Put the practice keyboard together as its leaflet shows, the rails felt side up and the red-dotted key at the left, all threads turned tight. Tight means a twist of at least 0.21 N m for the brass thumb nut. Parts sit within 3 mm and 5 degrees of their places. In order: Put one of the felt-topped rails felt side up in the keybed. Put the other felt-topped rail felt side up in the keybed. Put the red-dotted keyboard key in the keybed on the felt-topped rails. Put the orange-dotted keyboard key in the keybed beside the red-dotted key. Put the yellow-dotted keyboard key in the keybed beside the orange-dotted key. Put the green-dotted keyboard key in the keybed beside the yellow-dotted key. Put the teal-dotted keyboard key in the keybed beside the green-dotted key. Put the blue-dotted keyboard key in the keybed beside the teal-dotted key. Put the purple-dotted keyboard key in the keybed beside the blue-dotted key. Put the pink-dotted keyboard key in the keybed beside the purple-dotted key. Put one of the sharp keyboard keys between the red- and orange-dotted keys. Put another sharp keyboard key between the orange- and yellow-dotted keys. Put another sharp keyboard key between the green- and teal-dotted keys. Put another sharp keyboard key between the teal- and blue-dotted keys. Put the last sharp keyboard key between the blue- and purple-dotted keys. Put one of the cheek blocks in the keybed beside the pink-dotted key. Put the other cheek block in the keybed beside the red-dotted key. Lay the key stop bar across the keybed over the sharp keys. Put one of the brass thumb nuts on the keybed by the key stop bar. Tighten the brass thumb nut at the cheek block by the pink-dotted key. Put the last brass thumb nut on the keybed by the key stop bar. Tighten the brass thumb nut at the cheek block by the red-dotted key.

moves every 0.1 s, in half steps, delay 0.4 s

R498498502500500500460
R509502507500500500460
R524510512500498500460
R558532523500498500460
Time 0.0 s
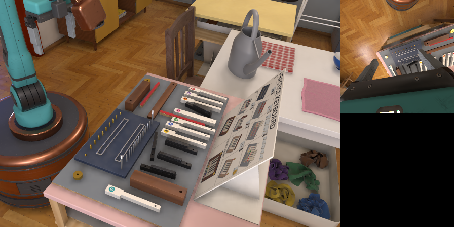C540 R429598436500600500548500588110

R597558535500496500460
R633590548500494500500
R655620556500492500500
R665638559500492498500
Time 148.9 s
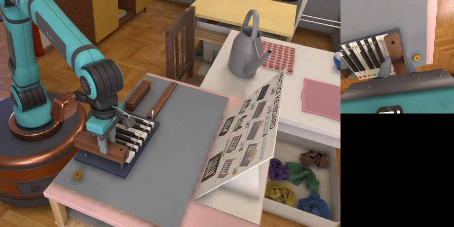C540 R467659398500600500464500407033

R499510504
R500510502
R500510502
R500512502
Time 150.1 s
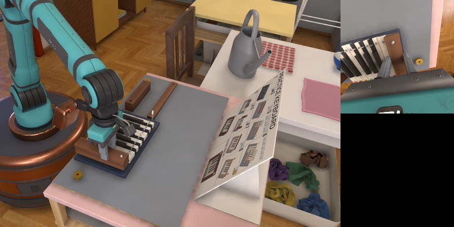C540 R467666399500600500464500407033

R500510502
R498508502
R498504502
hold
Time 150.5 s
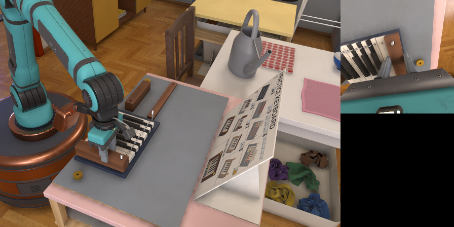C540 R467668399500600500464500407033

hold
hold
R501498504500500500511
hold
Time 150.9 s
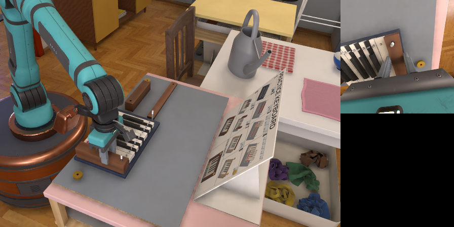C540 R467670398500600500464500407033

hold
R498498502
R498496502
hold
R498490502
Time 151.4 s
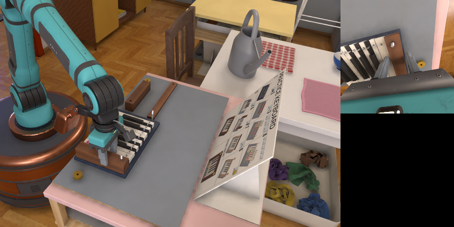C540 R467670399500600500464500407044

R498482502
R499468504
R501454506498498500500
R503450520498490500500
R507458541500478500500
R510468575500460500500
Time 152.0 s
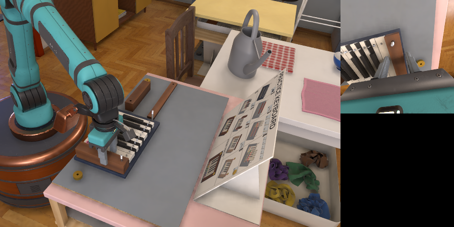C540 R467668399500600500464500407044

R516472611500442500500
R520472641500426500500
R524472662500414500500
R526478674500408500500
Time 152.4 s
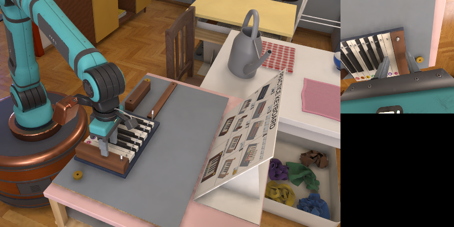C540 R468661404500600500474500404044

R526486678500404500500
R527496680502404500500
R527506680502404500500
R526516674502406500500
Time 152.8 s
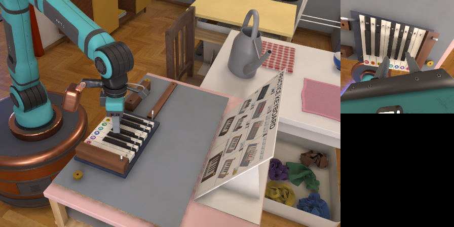C540 R472657432500600499526499403044

R523522667502412500500
R519524645502422500500
R515522617502438500500
R511522581502458498500
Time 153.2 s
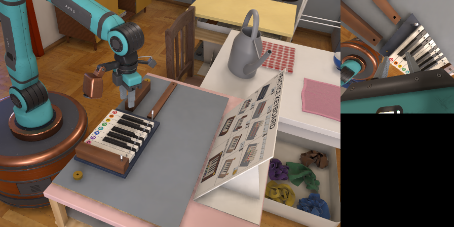C540 R476658458500600499568500427044

R508526547502476498500
R503526522
R499522508500496500500
R498512502
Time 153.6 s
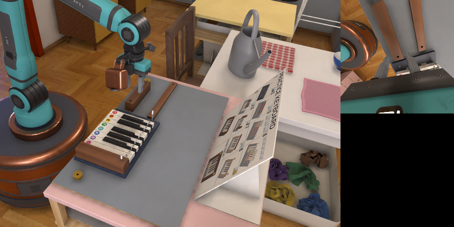C540 R479662479499600500591500459044

R498504500
hold
hold
hold
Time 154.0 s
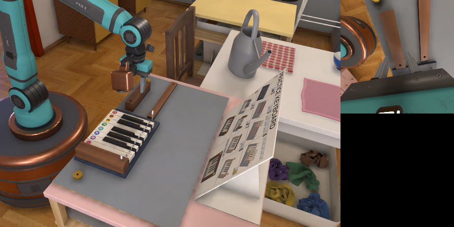C540 R480666482500600500593500464044

hold
R498498498
hold
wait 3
R498508500
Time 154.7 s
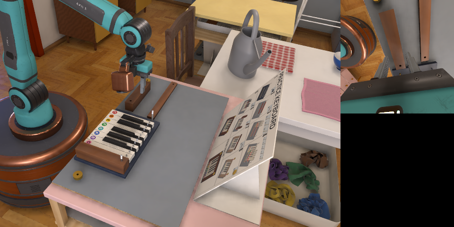C540 R480666482500600500593500464044

R498516500
R498528500
R498532500
R498528500
R498520500
R498510500
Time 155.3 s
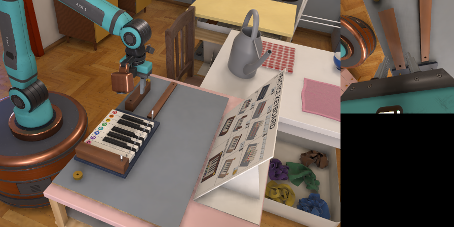C540 R480668482500600500593500464044

hold
hold
hold
R498498500500500500460
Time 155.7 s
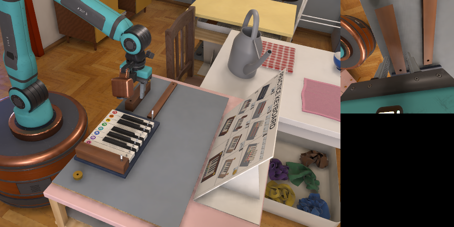C540 R480673482500600500593500464044

R498498500500500500460
R498498500500500500460
R498498500500500500490
R498496500500500500490
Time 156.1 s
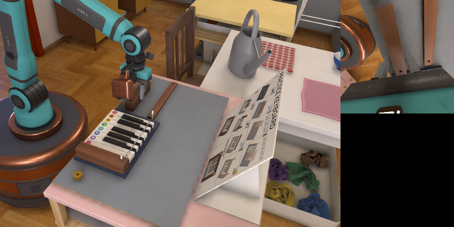C540 R479673482500600500593500464034

R498484500500498500490
R500464498500496500500
R501430492500484498500
R505402479500468498500
R508378462502442500500
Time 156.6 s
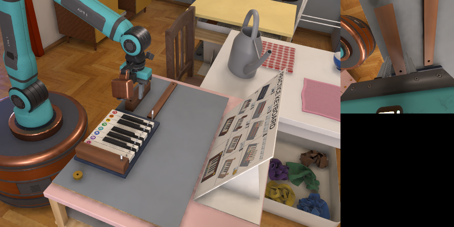C540 R479673481499600500593500464033

R512376445502422500500
R516406435500404500500
R517446428500396500500
R517480426500392500500
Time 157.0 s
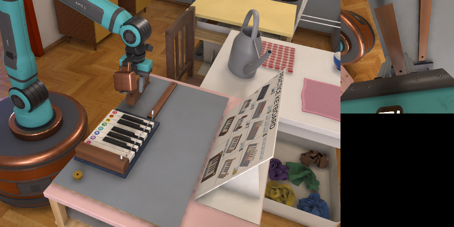C540 R480659479500600500598500479033

R517496426500392500500
R517504426500392498500
R515506431500396498500
R515508439500408498500
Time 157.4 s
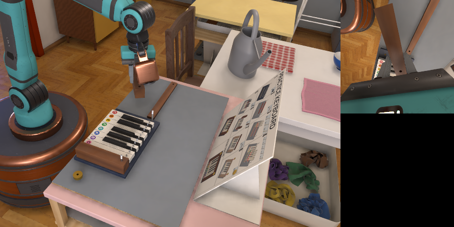C540 R484648466499600500590500543033

R510508450500426500500
R507514468500452500500
R501518484500474500500
R499518494
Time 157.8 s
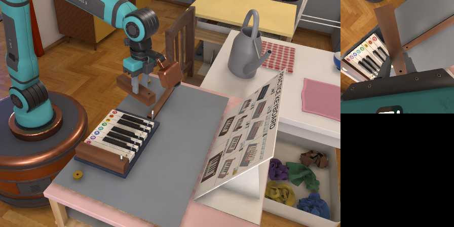C540 R486649455500600500556500583033

R498512498
hold
hold
hold
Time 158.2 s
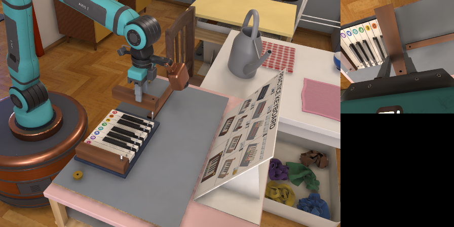C540 R487652451500600500537500593033

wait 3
R500498502
R500500502502498500500
R500504502
R498508500500500500500
R498510500
R498510502
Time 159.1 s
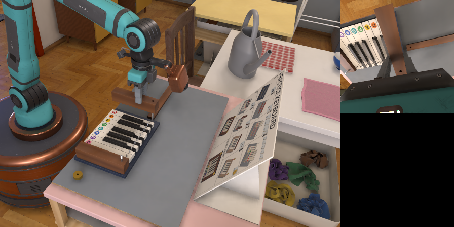C540 R487653451500600500537500593033

R500510502
R498510502
R498510500
R498510500
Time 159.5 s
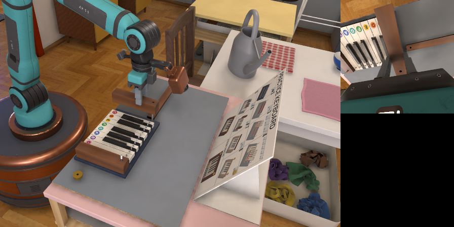C540 R487655451500600500537500593033

R498510500
R498512502
R498512502
R498512502
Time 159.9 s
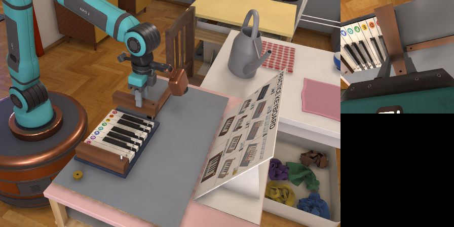C540 R487657451500600500537500593033

R498510500
R498510500
R498510500
R500512500
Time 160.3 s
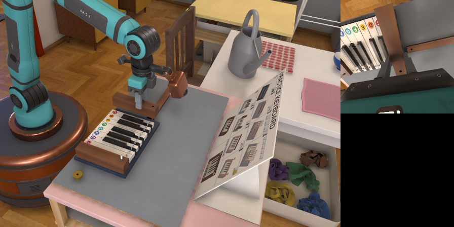C540 R487660451500600500537500593033

R500512500
R498512502
R498510502
R498510502
